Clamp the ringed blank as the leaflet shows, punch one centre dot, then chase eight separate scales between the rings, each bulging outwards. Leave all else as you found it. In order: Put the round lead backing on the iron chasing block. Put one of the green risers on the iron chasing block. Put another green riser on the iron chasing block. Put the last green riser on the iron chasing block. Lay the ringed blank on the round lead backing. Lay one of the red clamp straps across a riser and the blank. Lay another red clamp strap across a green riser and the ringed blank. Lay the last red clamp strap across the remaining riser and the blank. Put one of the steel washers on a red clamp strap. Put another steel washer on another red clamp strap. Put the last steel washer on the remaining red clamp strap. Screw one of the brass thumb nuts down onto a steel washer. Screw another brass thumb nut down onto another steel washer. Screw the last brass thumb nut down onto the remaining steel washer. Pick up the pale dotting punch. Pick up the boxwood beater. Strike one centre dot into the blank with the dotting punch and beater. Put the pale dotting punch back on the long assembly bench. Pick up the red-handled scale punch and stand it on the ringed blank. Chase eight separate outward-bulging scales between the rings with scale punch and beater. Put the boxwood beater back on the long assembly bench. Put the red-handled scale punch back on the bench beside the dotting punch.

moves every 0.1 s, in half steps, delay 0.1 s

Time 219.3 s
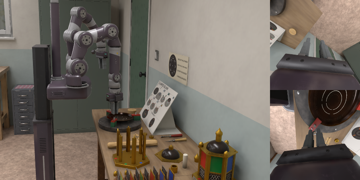C512 R469639682500600500584500555014e461513677 L439586799507600506434500575034e403486753

R501502501e517500509 Le500502500
R496512504e521510519
R493528510e522526526
R494530508500500500500e519530523
R498526504e517526512
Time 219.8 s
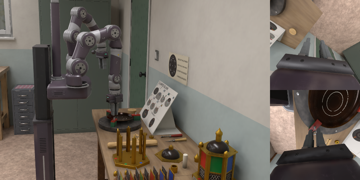C512 R469643683500600500584500555014e466517682 L439586799507600506434500575034e403486753

R500520500e513520505
R500514497e510514505
hold
R499502499
hold
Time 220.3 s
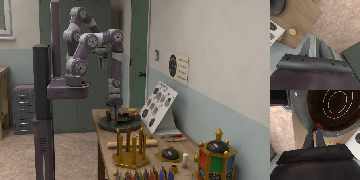C512 R469648684500600500584500555014e468520683 L439586799507600506434500575034e403486752

hold
R499508499
R499518499500500500510
R499514499
hold
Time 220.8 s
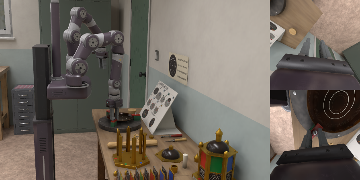C512 R469650684500600499584500555025e469522684 L439586799507600506434500575034e403486753

hold
R501500499503500500506
R503480497
R509460489500502500500
R533466468500510500500
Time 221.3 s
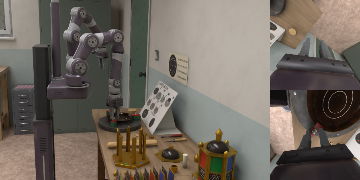C512 R470646683500600500584500555030e468518681 L440586799507600506434500575034e403486753

R560484444500518500500
R577494430500522500500
R581498429500524500500e523506428 Le500498500
R583498430500524500500e515510431
R581496431500522500500e519512438
